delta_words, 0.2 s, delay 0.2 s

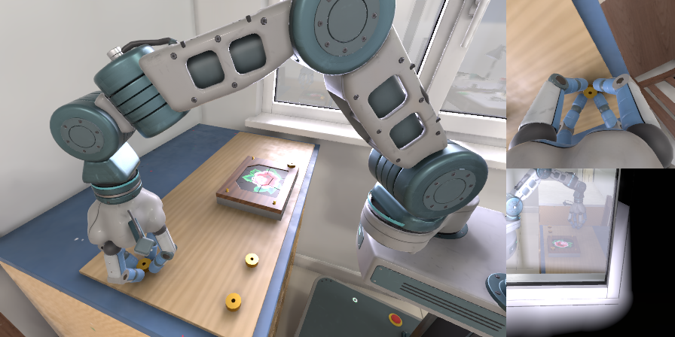R -184 366 269, 0 100 1, -99 0 12, 22, tips 0 -20 158, 19 0 158, 0 21 158, -23 0 158. Base. Camera 393, 2 51 86, 100 -4 0

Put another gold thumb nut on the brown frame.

R up 12 near 1 tipaway 0 close 17t500507496i489500494m500489494r511500494 B500500500
